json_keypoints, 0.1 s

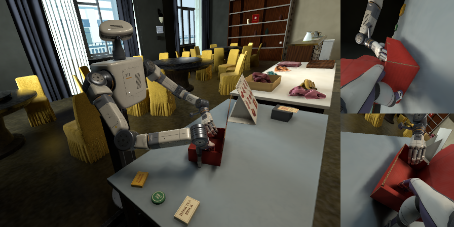R 589 -98 19, 3 -4 -100, -7 100 -4, 96, tips 15 -12 123, 21 106 124, 4 107 125, -13 107 122, -28 103 103. L 571 133 27, 58 -11 -80, -7 98 -18, 6, tips 15 -37 123, 21 -58 125, 4 -59 123, -13 -61 121, -28 -62 110. Base. Camera 830 -783 597, -47 79 -40, 87 48 -8
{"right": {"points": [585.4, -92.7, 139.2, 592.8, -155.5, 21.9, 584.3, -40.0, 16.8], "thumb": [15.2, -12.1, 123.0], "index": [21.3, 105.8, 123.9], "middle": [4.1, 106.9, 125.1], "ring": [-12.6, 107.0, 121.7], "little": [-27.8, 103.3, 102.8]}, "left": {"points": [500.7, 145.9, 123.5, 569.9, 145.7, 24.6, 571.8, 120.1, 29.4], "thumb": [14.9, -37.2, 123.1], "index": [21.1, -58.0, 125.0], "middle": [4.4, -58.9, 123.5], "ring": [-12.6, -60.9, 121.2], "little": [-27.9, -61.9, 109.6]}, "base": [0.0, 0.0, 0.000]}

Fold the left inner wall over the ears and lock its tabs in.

{"right": {"points": [585.8, -88.5, 120.6, 590.9, -158.8, 7.5, 582.0, -43.8, -4.9], "thumb": [15.2, -12.2, 123.2], "middle": [4.2, 104.0, 127.9], "ring": [-12.6, 107.1, 121.7], "little": [-27.9, 104.3, 102.8]}, "left": {"points": [496.3, 147.4, 107.8, 572.2, 143.2, 14.4, 573.2, 123.6, 18.3], "thumb": [15.7, -43.7, 121.9], "index": [20.7, -56.7, 124.2], "middle": [4.4, -56.2, 122.4], "ring": [-12.5, -60.6, 120.6], "little": [-27.7, -58.8, 108.3]}}
